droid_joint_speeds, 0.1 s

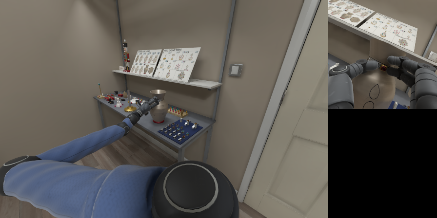R joints 79 -4 99 110 -22 2 -9, 451 -983 969, -24 -93 28, -86 34 38, 21, tips 0 -22 158, 15 21 160, -15 22 160. Torso joints 431. Base. Head -72 22. Camera 84 -93 1284, 28 -88 -38, -95 -31 0

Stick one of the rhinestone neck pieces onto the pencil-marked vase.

[0.02, -0.02, 0.00, 0.13, 0.03, -0.29, 0.07, 0.86, 0.000, 0.000, 0.000, 0.000, 0.000, 0.000, 0.000, -0.009, 0.004, 0.000, 0.000, 0.000, 0.00, 0.00, 0.00]
